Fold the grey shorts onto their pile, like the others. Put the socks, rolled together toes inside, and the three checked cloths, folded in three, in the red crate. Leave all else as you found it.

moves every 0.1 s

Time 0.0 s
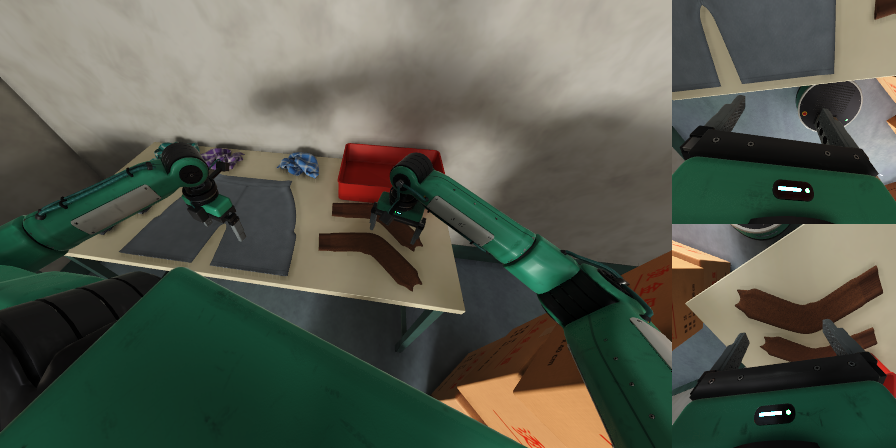C550 R542636351500600499410500545110e605599286 L423629351500600501589500455110e352587292 E525550

R500499499 L500499499
E510500
R501499498 E535500
R501499498 E569500
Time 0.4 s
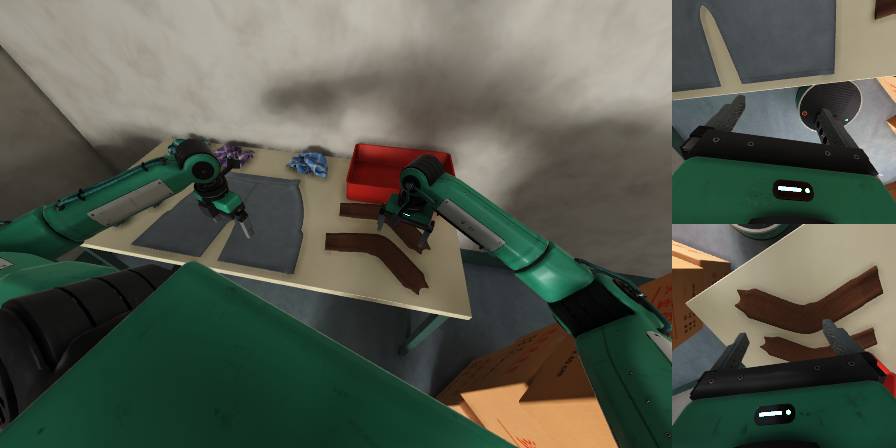C550 R551636348500600499414500551110e609599277 L433629357500600501586500448110e357587303 E530550

L501498498 E600500
E619500
E621500
E605499
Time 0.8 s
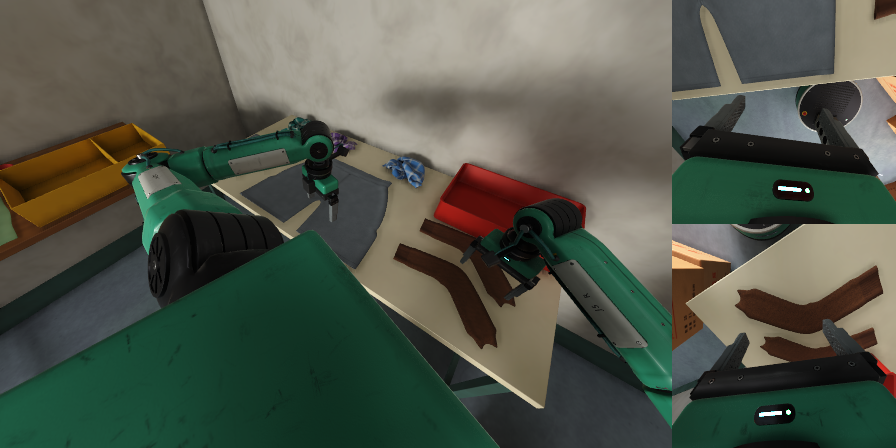C550 R599636309500600499448500586110e617599220 L499629373500600500551500414110e407587361 E558550

E573499
hold
hold
hold
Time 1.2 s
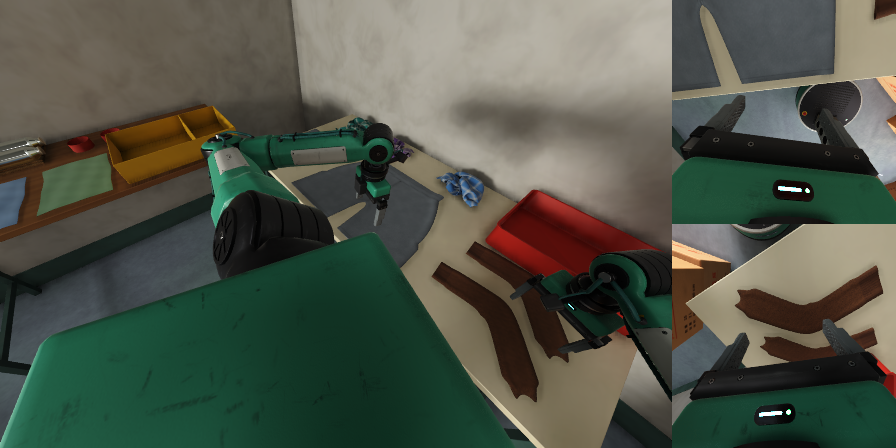C550 R612636289499600499465500594110e613599198 L525629370500600500534500406110e433587376 E569550

hold
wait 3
B500502501
B502508503
B504515505
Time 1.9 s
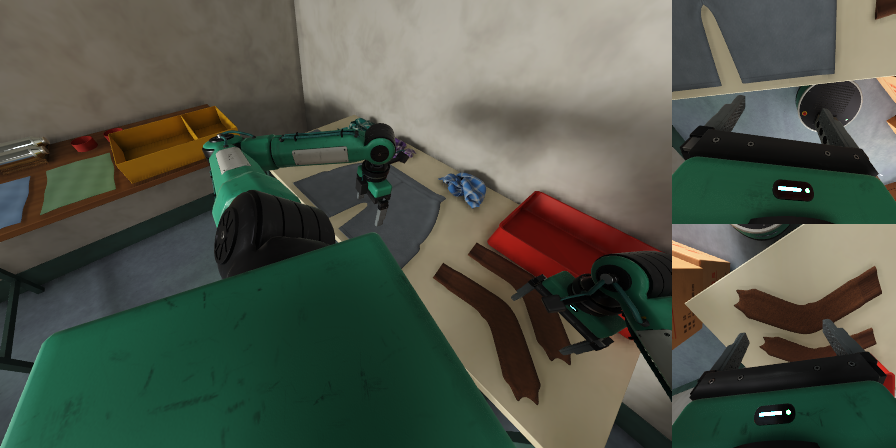C550 R612636289499600500466500594110e613599199 L525629370500600501534501406110e433587377 E569550

B505523507
B506531510
B508538513
B509544515
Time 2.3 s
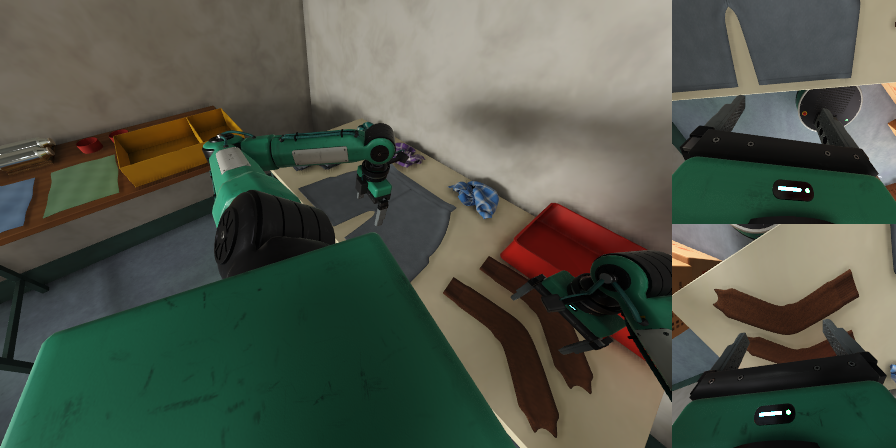C550 R612636289499600500466500594110e613599198 L525629370500600501534500406110e433587377 E569550

B510550517
B511555519
B512559520
B512562521
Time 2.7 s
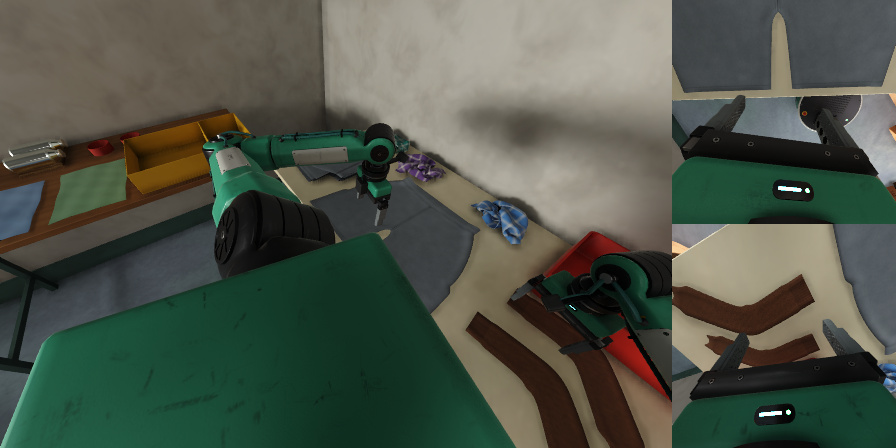C550 R612636289499600499466500594110e613599198 L525629370500600500534500406110e433587376 E569550

B513565522
B513567523
B513568523
B513568523
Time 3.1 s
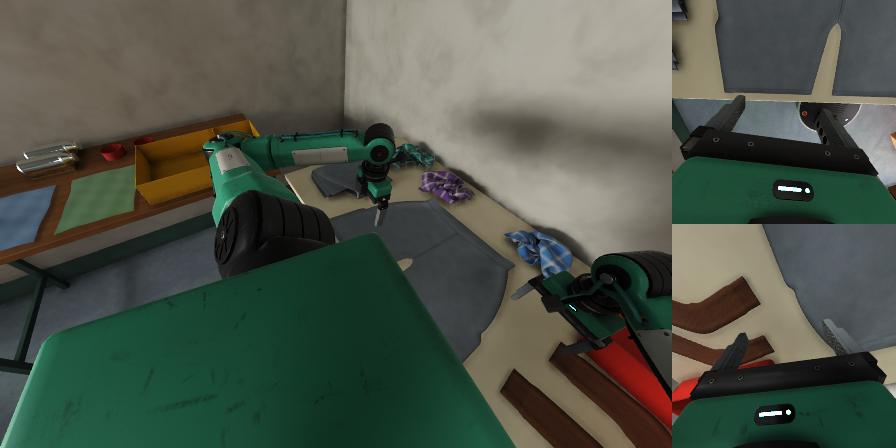C550 R612636289499600499466500594110e613599198 L525629370500600500534500406110e433587376 E569550

B514567523
B513565522
B512561521
B511558519
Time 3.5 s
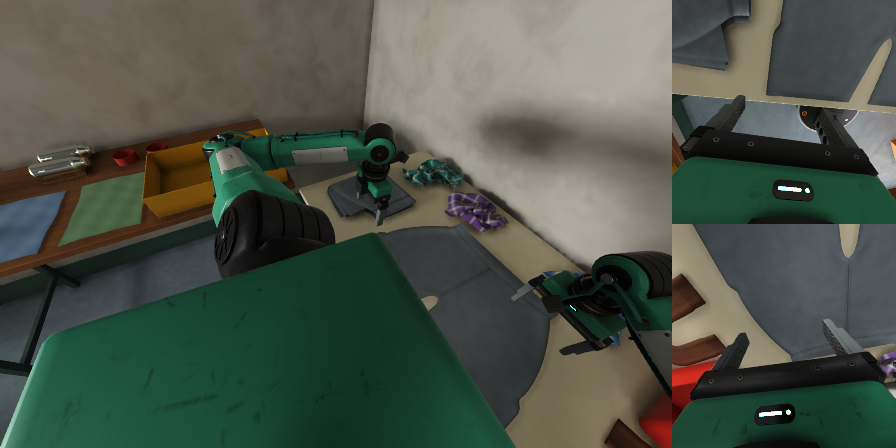C550 R612636288499600499466501594110e612599201 L525629370500600500534500406110e431587378 E569550

B511553518
B510548517
B509542515
B507536512
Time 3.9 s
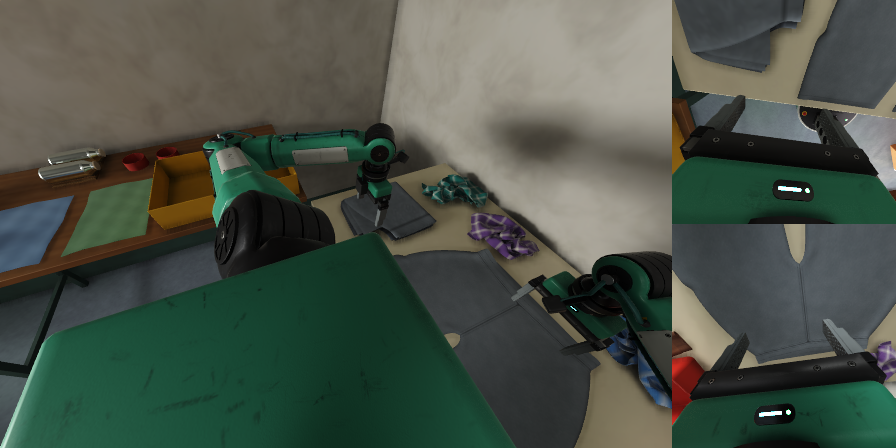C550 R612636288499600499466501594110e613599196 L526629369500600500534500406110e433587375 E569550

B506529509
B505521507
B503513505
hold
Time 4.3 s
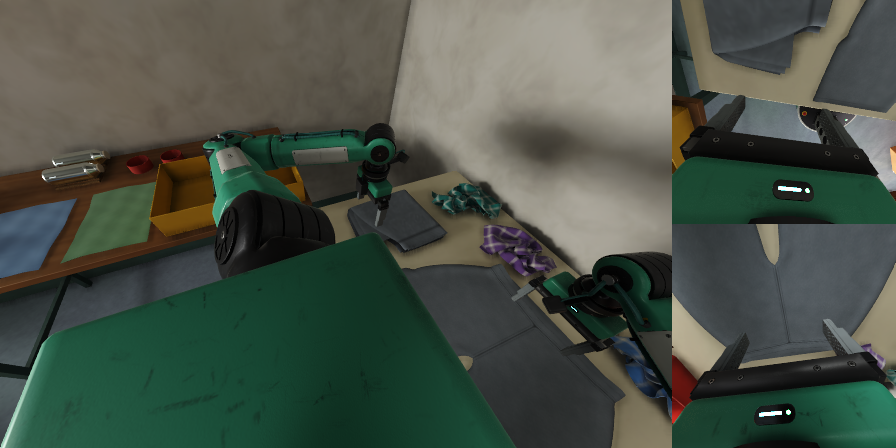C550 R612636288500600499466501594110e613599196 L526629369500600500534500406110e433586375 E569550

hold
hold
hold
hold
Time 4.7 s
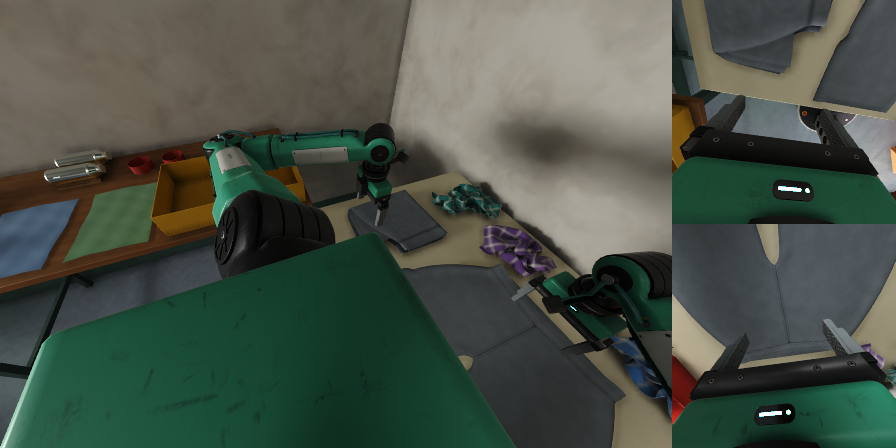C550 R612636289499600500466500594110e613599198 L526629370500600501534500406110e433587376 E569550

E499501
E485503
E458506
E423511
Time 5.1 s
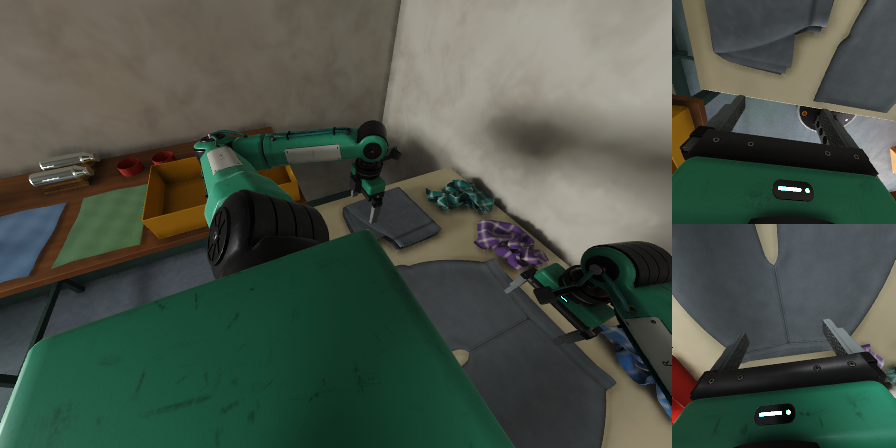C550 R608636295500600499460500592110e615599204 L518629371500600500539500408110e425586372 E565550

R500499498 E392516
E372519
E368519
E379517
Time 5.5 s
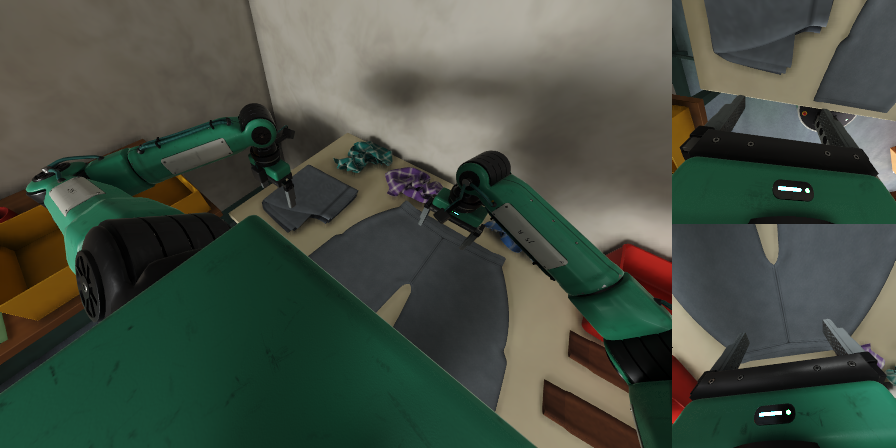C555 R565635341500600499421500562110e614598264 L449627364500600501578500438110e367585321 E537554

E404514
E439509
hold
hold
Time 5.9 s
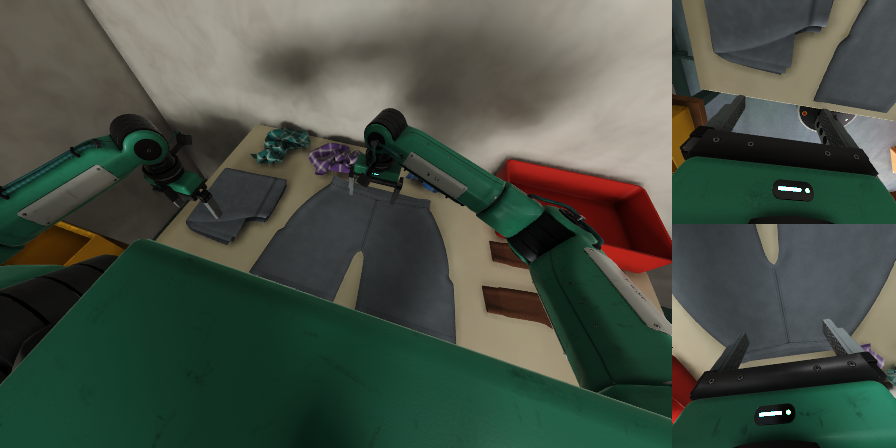C557 R526634357500600499405500532110e597597301 L408627342500600501594500467110e345584274 E518557

hold
hold
hold
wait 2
B503501491
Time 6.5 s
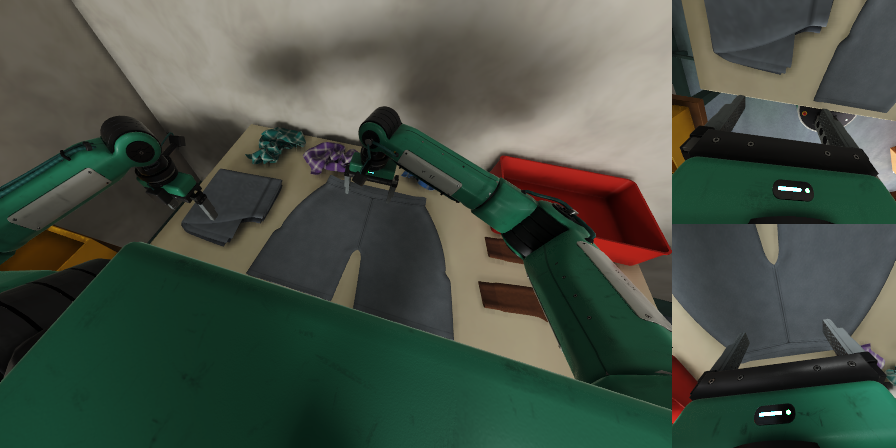C557 R524634358500600499405500531110e596597302 L407627340500600501595500468110e345584271 E517557

B509503474
B516505457
B520506447
B520506446
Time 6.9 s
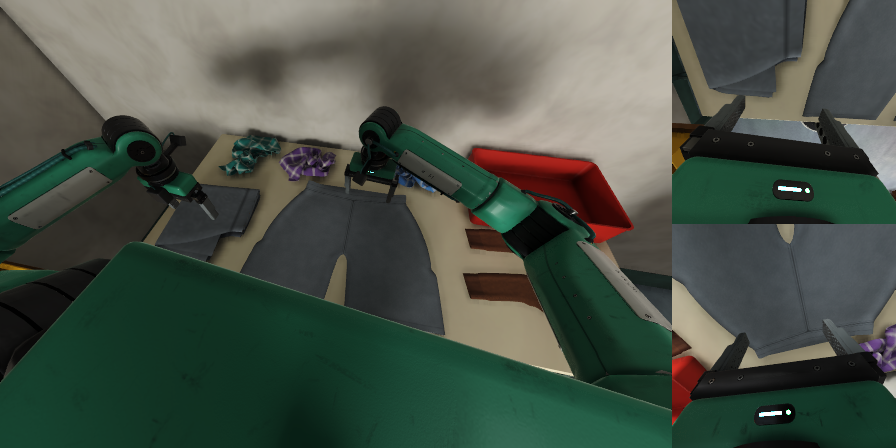C558 R525634358500600499405501531110e595597303 L407627341500600500595500468110e344584267 E517557

B516505454
B510503470
hold
hold
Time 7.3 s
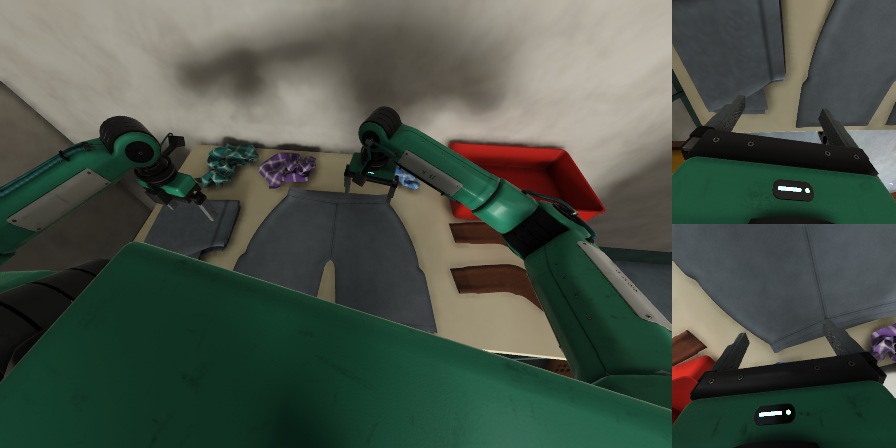C558 R524634357500600499405500531110e596597302 L407626340500600500595500468110e345585271 E517557

hold
hold
hold
hold
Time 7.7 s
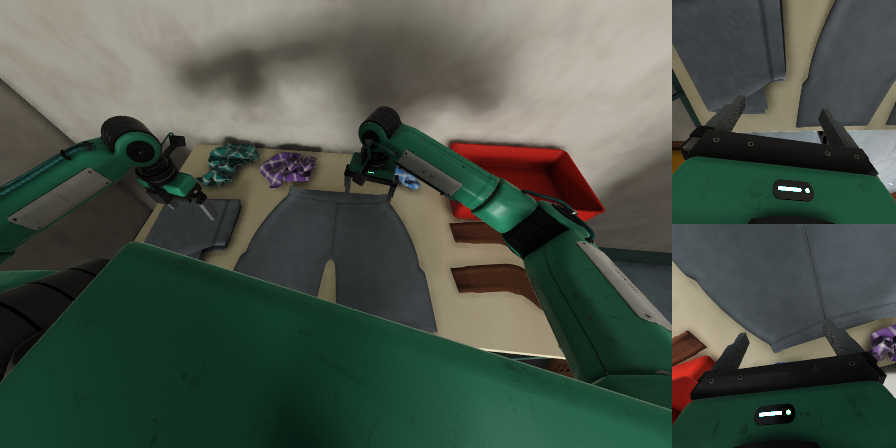C558 R524634358500600499405500531110e596597302 L407627340500600500595500468110e345584271 E517557

hold
hold
hold
hold
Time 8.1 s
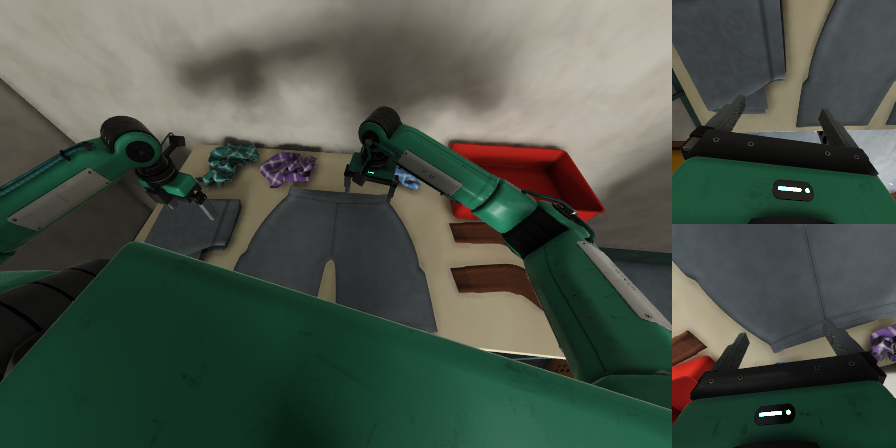C557 R524634358500600499405500531110e596597302 L407627340500600501595500468110e345584272 E517557

R504499495
R508499489500500500495e512494497
R515500479e525486494
R520501470500500500494e532489489
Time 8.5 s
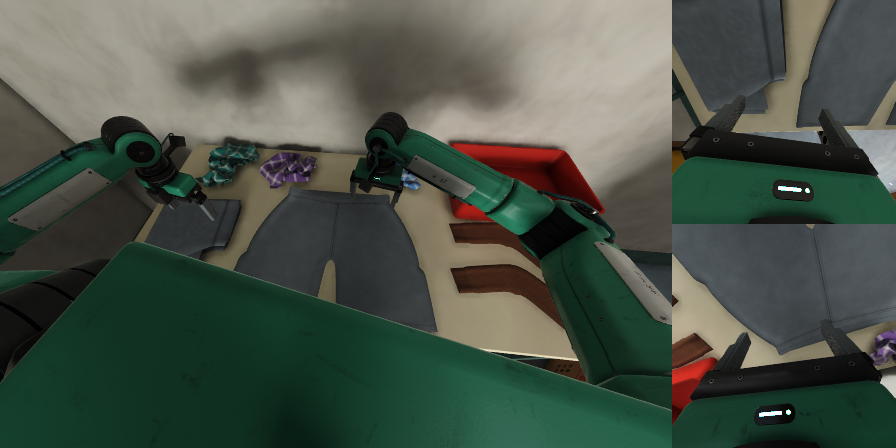C558 R529634352501600499405501531099e602594300 L407627340500600501595500468110e345584271 E517557

R525502464
R527504460500500501495
R527506459
R527507459499500500495
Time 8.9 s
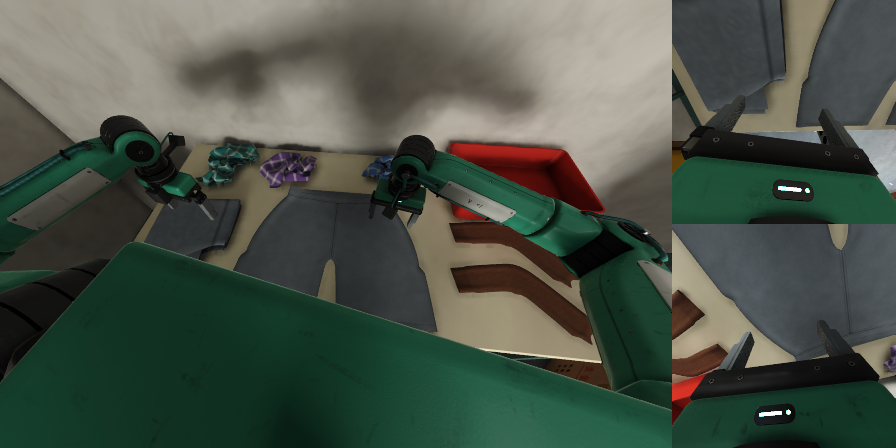C557 R538636337500600500405500531094e617595291 L407626340500600501595500468110e345584272 E517557

R526508459
R524509460500500500494
R523511460
R522511461499500500495
